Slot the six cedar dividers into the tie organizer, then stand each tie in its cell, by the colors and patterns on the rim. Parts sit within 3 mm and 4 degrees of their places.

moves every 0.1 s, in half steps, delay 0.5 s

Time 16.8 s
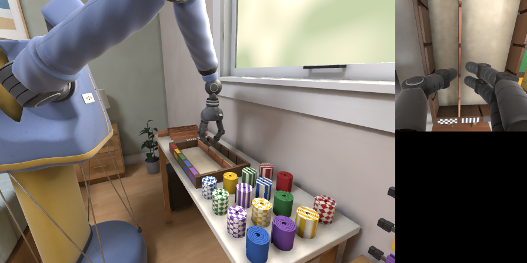C519 R510582469495600499404495471013t500482676i515517678m485517678e485446377

R460498576501536502500
R460498576500536500500e514520554
R461498578502536499500e510516555
R460498579502536499500e509520558
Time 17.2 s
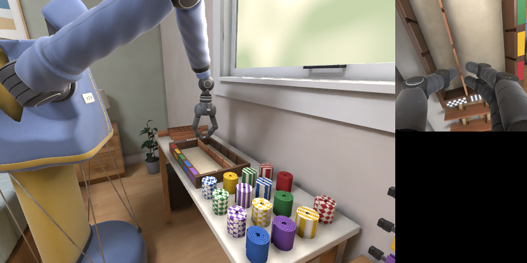C519 R501581488494600500400494502013t500482676i515517678m485517678e488448389

R461498578500536500500e509520561
R461498578500536500500
R461498578500538500500
R461498578502538499500
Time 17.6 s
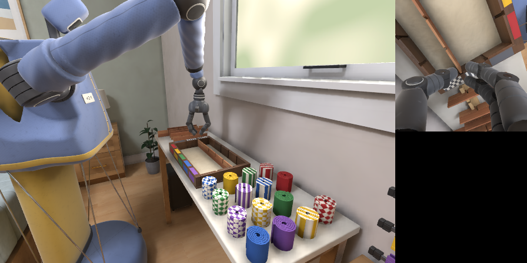C519 R494581503494600502404494527013t500482676i515517678m485517678e491451402

R460500576502536499500e501520560
R460500576501536502500e499520564
R461498578500536500500e498522566
R461498578502536499500e494522568
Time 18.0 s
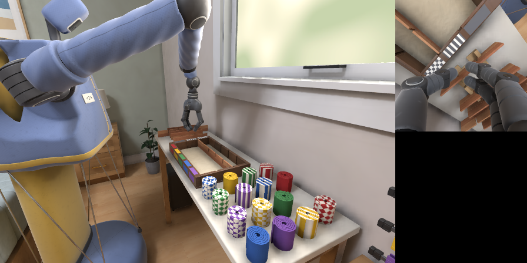C519 R484581522495600503417494556013t500482676i515517678m485517678e493455417

R461498578502536499500
R460498576500536500500
R463500573500534500500
R466500569502532499500
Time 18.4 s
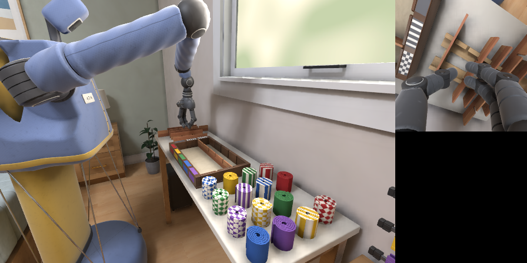C519 R476581539496600505436494577013t500482676i515517678m485517678e492459432

R473504552502524499500
R482506534502516499500e493512530
R490504516
R496500505500502500500
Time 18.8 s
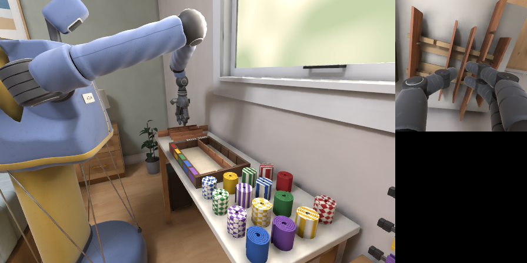C519 R469581554497600506456494590013t500482676i515517678m485517678e490464447

R499498498
hold
hold
hold
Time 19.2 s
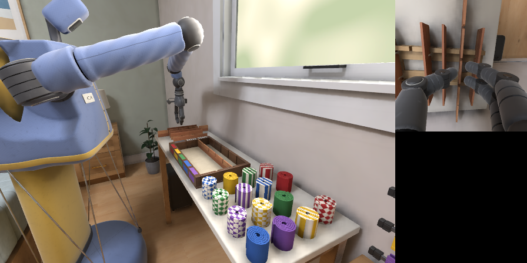C519 R465583563498600507469493595013t500482676i515517678m485517678e488466455

R503506501
R507518501502500499500
R511530503
R516536505
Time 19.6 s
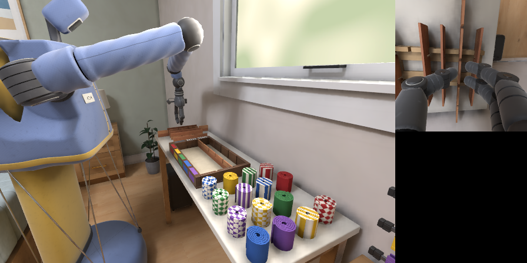C519 R465583562498600506469493595013t500482676i515517678m485517678e488466455

R517538507
R514536506
R506526504
R500516500
hold
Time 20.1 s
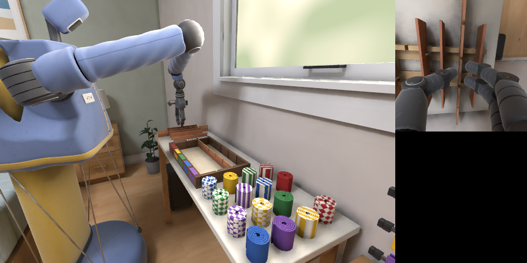C519 R468589563498600507469493595013t500482676i515517678m485517678e489471456

hold
hold
hold
Rt500503500i500497500m500497500
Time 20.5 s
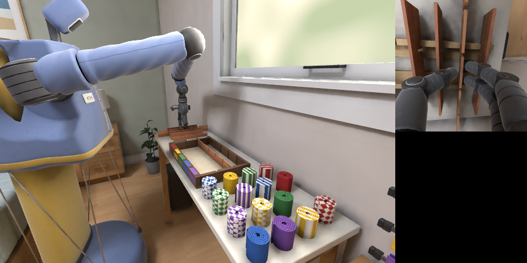C519 R470595564498600507469493595013t500482676i515517678m485517678e489475457

Rt500504500i500496500m500496500
Ri500496500m500496500
Rt500504500i500496500m500496500
Rt500504500i500496500m500496500
Ri500496500m500496500
Rt500499500i500499500m500499500
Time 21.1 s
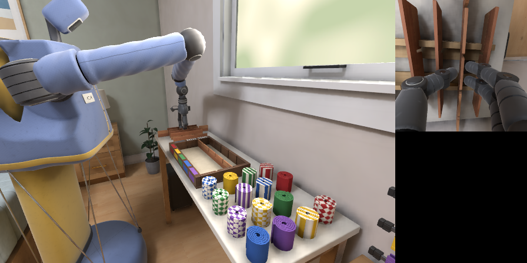C519 R470596564498600507469493595009t500484676i515515678m485515678e489475457

Rt500508496i500493497m500493497
Rt500518491i500487494m500487494
Rt500524487i500482491m500482491
R497496499i500483492
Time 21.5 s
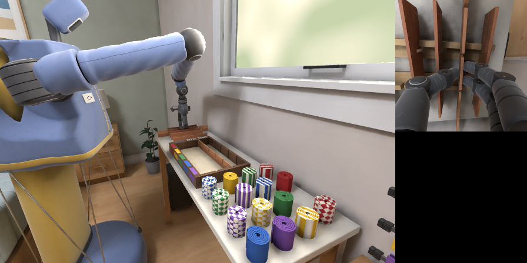C519 R470595564498600507469493595002t500487677i515512678m485511678e489475457

R497480499t500522489e498486496
R499460498i500483492e496474493
R501434493500498500500e494460485
R503420483498492501500e495450473
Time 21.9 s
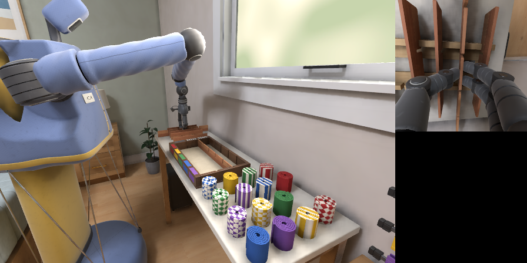C519 R470596564498600507469493595000t500489675i515510677m485510677e489475457

R509432457498480501500e503456453
R515462429500468500500e511462429
R519484414501464502500
R521492413499462503500
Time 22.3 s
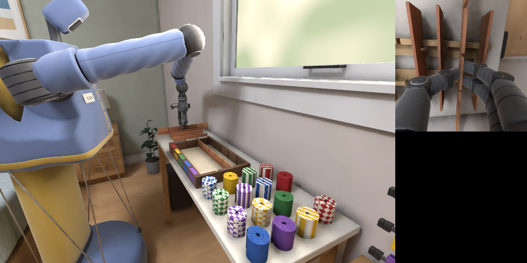C519 R470588563498600507468493595000t500489675i515510677m485510677e489469455

R520498416498462501500
R518500417498462501500
R518498417498464501500e505482430
R518498417498464501500e499476433
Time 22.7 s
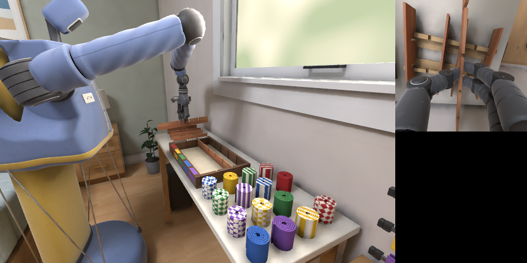C519 R474578547496600507446492584000t500489675i515510677m485510677e490460440

R518498417498462501500
R518500417498462501500
R521496418498464501500
R521496418498464501500
